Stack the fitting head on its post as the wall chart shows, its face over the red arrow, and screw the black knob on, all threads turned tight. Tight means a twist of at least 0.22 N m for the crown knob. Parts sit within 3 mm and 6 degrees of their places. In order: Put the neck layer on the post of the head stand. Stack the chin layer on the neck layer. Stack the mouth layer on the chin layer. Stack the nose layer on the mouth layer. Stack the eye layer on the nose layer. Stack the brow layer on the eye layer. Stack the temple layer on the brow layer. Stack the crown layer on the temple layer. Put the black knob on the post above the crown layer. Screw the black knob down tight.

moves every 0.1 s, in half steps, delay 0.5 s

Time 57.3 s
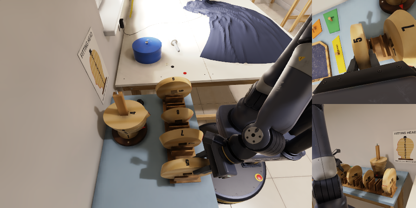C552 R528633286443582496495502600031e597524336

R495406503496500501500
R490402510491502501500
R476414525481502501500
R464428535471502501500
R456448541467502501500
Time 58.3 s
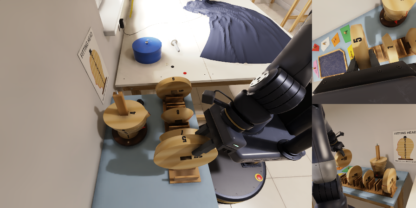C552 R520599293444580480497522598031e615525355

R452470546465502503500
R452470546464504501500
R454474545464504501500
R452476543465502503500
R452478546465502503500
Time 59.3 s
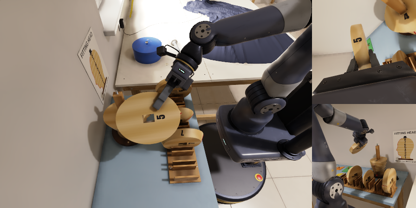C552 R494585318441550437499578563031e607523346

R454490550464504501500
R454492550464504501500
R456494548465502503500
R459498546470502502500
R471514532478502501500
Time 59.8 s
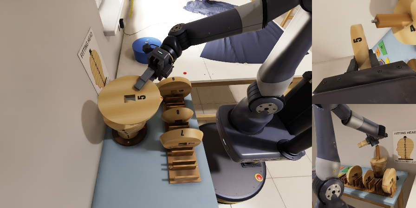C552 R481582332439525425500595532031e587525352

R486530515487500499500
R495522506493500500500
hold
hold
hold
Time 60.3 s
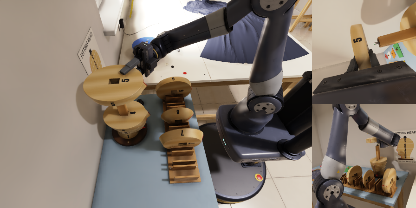C552 R469582344438503422499600504031e569532362

R503512500
R504526502498502501500
R502528503
R503522500
R503520500500500500500
R503520500
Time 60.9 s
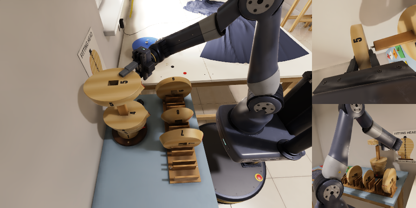C552 R469586345438501422499600501031e566534363

R501522502
R503530500502500499539
R503526500
R503524500502500499500
R503528500505500494500
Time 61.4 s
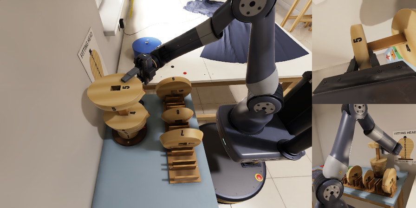C552 R469593345437500422499600501031e563536365

R504534502510500490500
R505542504518500487500
R505546507520500486500
R505540504515500487500
R504532502509500491500
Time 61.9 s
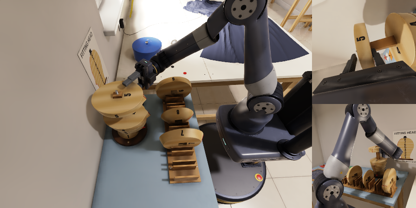C552 R469601346437502422500600502057e559538367

R503518500505500497500
hold
hold
hold
R512498514
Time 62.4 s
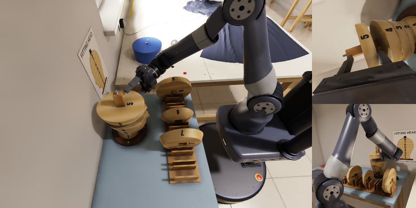C552 R470612347438520424512598516070e559538367

R522498528
R530498535
R530498535
R533496536504498499500
R533492533510498500500
R535490529520498501500
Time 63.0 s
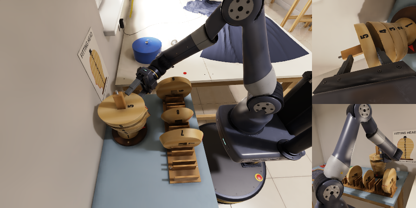C552 R471614349438521424513598517070e560538368

R538488527530496501471
R539490524534496503500
R535492522536496502500
R534494520536494502500
R534494520536494502500
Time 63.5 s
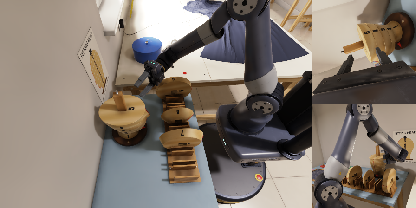C552 R480613358439526425512597523070e567535370

R535496519534496500500
R535496519536496499500
R537498521537496501500
R537500521536494502500
R537502521536494502500
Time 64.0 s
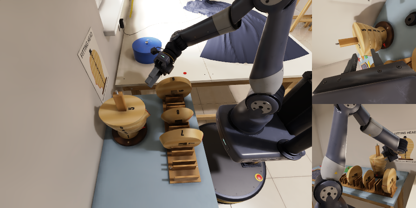C552 R490610365441548435509584553041e580529364

R539502521536496502500
R543504523536496502500
R546506524534496500500
R549508524534496500500
R552510525536496502500
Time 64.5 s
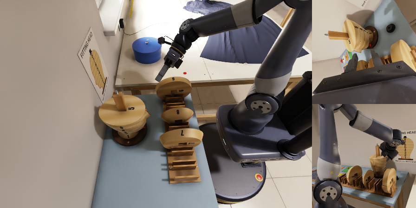C552 R500610371443567452505561579041e592525355

R560514526537496501500
R566518527534496500500
R563522524530496501500
R558526523527496500500
R544530518520498501500
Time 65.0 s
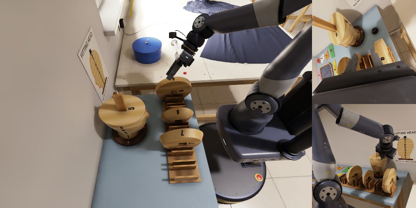C552 R512611377443578475501531595041e605523345

R528530512512498499500
R512520506506500498500
hold
hold
hold
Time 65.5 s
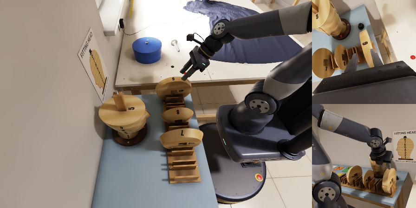C552 R529617384442582497497502600041e615525336

hold
hold
R498502501
R497502502
hold
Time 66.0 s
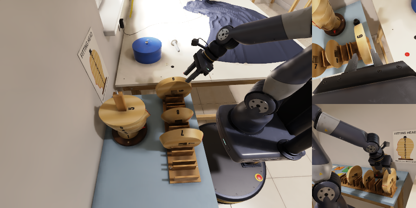C552 R532620385443582500497498600041e615525336

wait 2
R491518501
R480536502500498500500
R472544502
R471544501
R476534500
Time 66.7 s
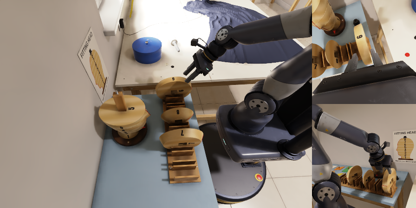C552 R531621385443582500497498600041e614524336

R483522500
R491510501
R498504501
hold
R500500500502500499479
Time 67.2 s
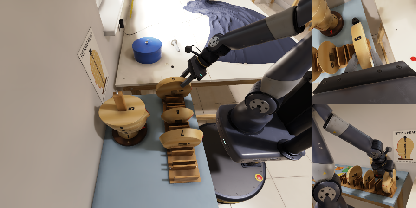C552 R525631385443582499496498600041e603523347

R500498500
hold
hold
hold
hold
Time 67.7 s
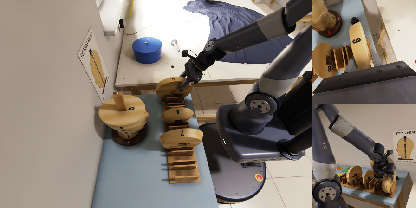C552 R523633385443582499497498600041e601523348

hold
hold
R501498502
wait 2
R501480502501502502500
R500458503
R498436501
R500416503501500502500
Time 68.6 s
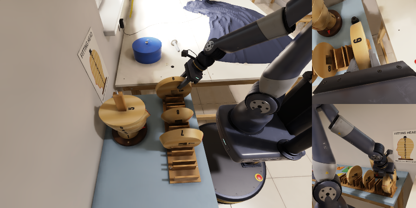C552 R523633385443582499496498600031e602523348

R500400503
R500394503
R496394498498500501500
R491396494494500502500
R477406485482502503500
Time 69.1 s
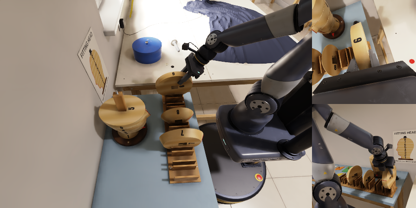C552 R523620385443582499496499600031e610524341

R465420475472502502500
R458444468467502501500
R456464465464502501500
R454472466462502502500
R454474466462502502500
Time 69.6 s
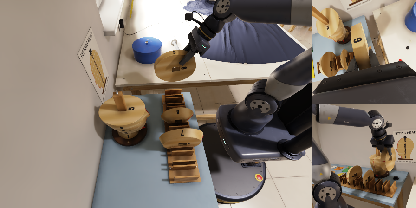C552 R521592384443582495497504600031e619525334

R456472465462502502500
R456472465462502502500
R457474467464502501500
R458476468464502501500
R455478468462502502500
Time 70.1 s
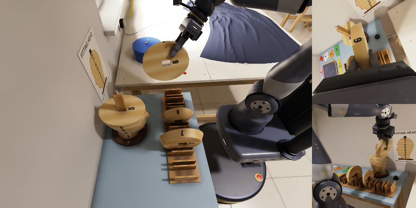C552 R509581374442575469499537593031e610524342

R455484468463502504500
R458490468463502504500
R458494468462502502500
R456502470464502501500
R456508470464502501500
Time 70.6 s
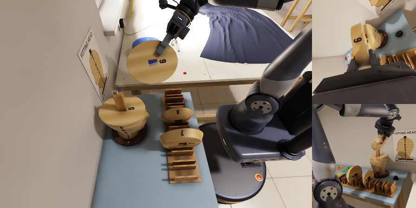C552 R497574365441560446500567574031e600524349

R459510470462502502500
R458512471462502502500
R458514471464502501500
R458514471464502501500
R459514473464502501500
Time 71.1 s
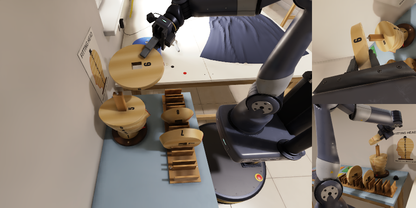C552 R485574356439537430500589547031e589525355

R463518475467502501500
R476528483477502502500
R489538491487500499500
R498524497494500499500
R500506500
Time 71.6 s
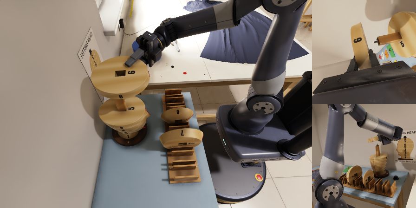C552 R472578347438510422500599513031e575530361

hold
hold
hold
hold
R503498500498500501500
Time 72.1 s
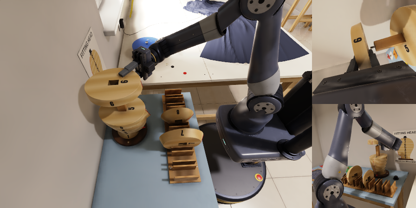C552 R468585345437501422500600501031e567533363

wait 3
R503512500498500501500
R503526500497500502500
R501528502
R501524502
R500522500
R500520500
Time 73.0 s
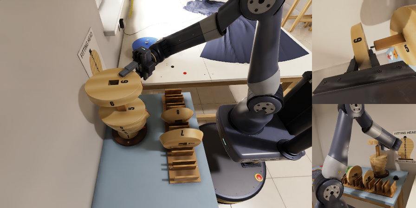C552 R469585345437500422500600501031e566533363

R502522499
R503526500500500500519
R503514500
R503504500
hold
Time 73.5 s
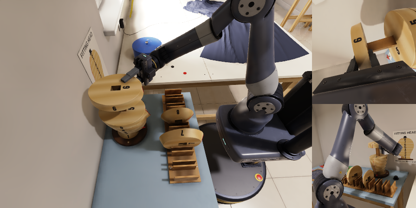C552 R468593345437499422499600500031e562536365

R503500500502500499500
R504512502507500495500
R507524507511500492500
R507530510515500487500
R509534509517500486500
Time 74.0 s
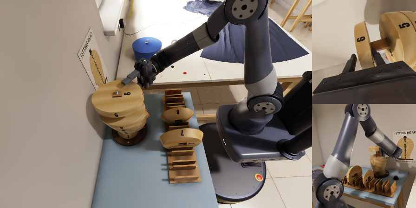C552 R469597345437499422499600500050e560537366

R509532509514500488500
R507528507511500492500
R505516504507500495500
R503506500
hold
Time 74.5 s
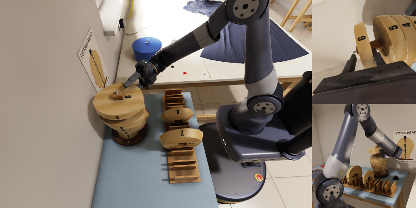C552 R470603347437511423507599509050e561537366

hold
R512498514
R525498529
R531498537
R531498534503500500500
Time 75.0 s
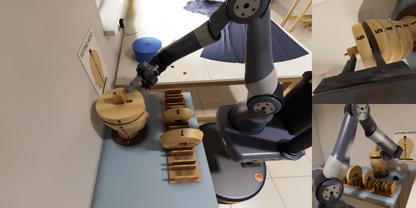C552 R471608348438520424512598516050e561537366

R539500521510498500500
R548502503517498500491
R553504482526496502500
R553508467533496501500
R549508463537494501500
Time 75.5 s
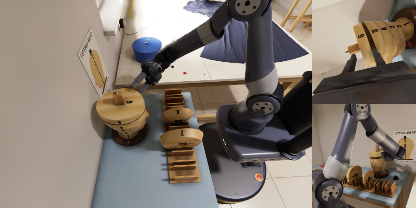C552 R476608355438520424512598517050e565536369

R546508460537494501500
R539506462537494501500
R536506465538494502500
R533504467538496502500
R530502466537496501500
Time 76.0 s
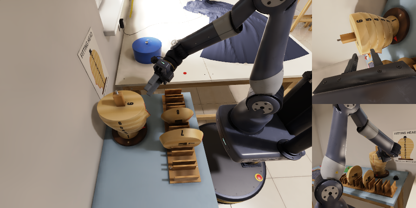C552 R490610350440539430510590542041e578528361

R529502468537494501500
R528502470537494501500
R530502469537494501500
R531500471537496501500
R534500471537496501500
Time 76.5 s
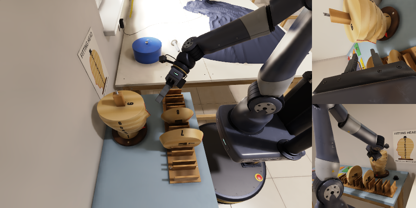C552 R500611340442561446506570571041e597524349

R537502469537494501500
R543504467537494501500
R550506467537494501500
R565512464536494502500
R574518460533496501500
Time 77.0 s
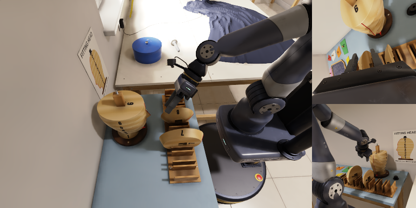C552 R508611331443576468502540592041e614524346

R572522464526498502500
R561528469518498502500
R543534477
R526534484504500499500
R511522492
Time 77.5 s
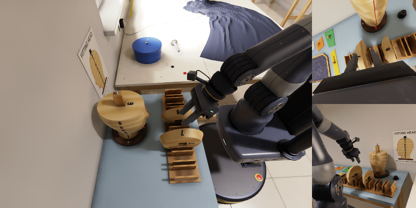C552 R524614320443582492497507600041e625526356

hold
hold
hold
hold
hold
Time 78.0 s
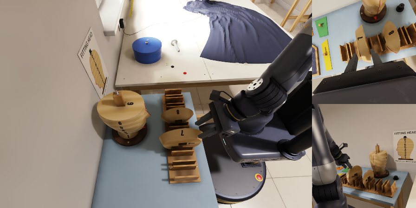C552 R534622313442581499496498600041e620526361

R498500501
hold
R498500501
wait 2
R486518500499500498500
R471536501497500500500
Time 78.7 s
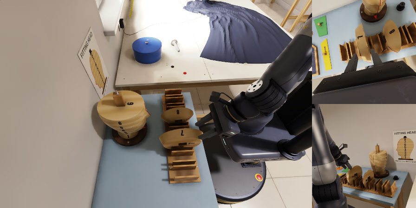C552 R534622313442582499496498600041e620526360

R466546500
R468546500
R474538501
R481524501
R491510501
R498502501
hold
